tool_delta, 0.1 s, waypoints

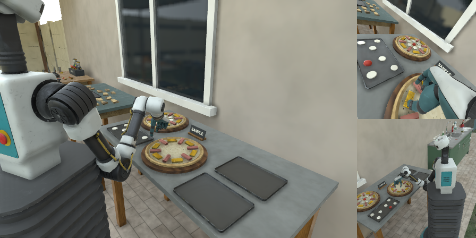R -124 472 1031, -24 97 9, 36 0 93, 30, tips 15 16 125, 15 77 125, 6 43 74, -10 40 66, -21 39 60. Base. Camera 585, 0 36 93, 100 0 0

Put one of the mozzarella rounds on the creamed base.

R497499499500500502499t500499500i500500500m500500500r500500500l500500500 B504526500
